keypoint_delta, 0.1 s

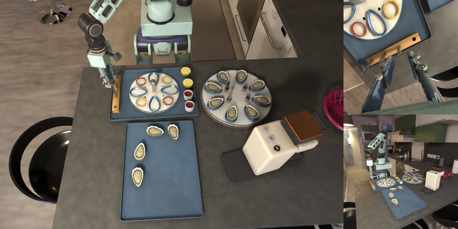R -284 814 705, 0 100 -1, -15 -1 -99, 36. Base. Camera 973, -1 84 54, 100 1 0

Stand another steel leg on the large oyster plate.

R501507502500500500500500500 B500500500
